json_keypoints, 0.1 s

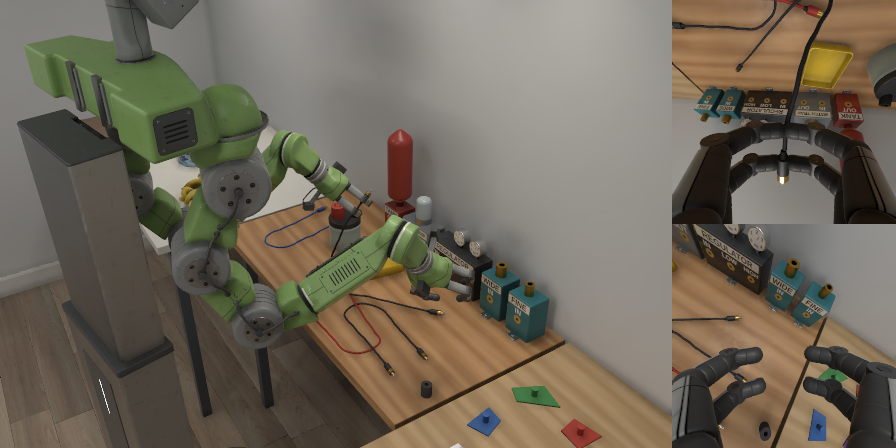R 496 -334 188, 62 -4 -79, 32 -90 29, 40, tips 18 -28 131, 18 28 131, -18 28 131, -18 -28 131. L 533 -4 252, 62 -28 -74, 28 95 -12, 0, tips 19 7 129, 18 -6 130, -18 -11 129, -18 11 128. Base. Camera -417 -1100 1061, 53 68 -51, 77 -64 -5
{"right": {"points": [421.9, -329.7, 282.7, 486.5, -307.0, 179.6, 505.5, -361.4, 197.2], "thumb": [18.4, -28.1, 130.7], "index": [18.4, 28.1, 131.0], "middle": [-18.4, 27.7, 130.7], "ring": [-18.4, -27.6, 130.5]}, "left": {"points": [459.4, 29.4, 340.8, 536.2, 5.7, 251.1, 530.5, -13.3, 253.4], "thumb": [19.0, 6.8, 129.4], "index": [18.4, -5.9, 130.2], "middle": [-18.4, -11.4, 128.5], "ring": [-18.4, 11.0, 128.5]}, "base": [0.0, 0.0, 0.000]}

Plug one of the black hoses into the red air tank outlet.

{"right": {"points": [421.8, -329.7, 282.7, 486.4, -307.2, 179.7, 505.4, -361.4, 197.2], "thumb": [18.4, -28.0, 130.8], "index": [18.4, 28.0, 131.1], "middle": [-18.4, 27.8, 130.6], "ring": [-18.4, -27.7, 130.4]}, "left": {"points": [448.3, 49.5, 299.8, 522.7, 31.1, 207.0, 518.3, 11.7, 209.4], "thumb": [18.4, -13.7, 111.0], "index": [18.4, 25.7, 100.2], "middle": [-18.4, 19.2, 104.5], "ring": [-18.4, -19.0, 103.9]}}
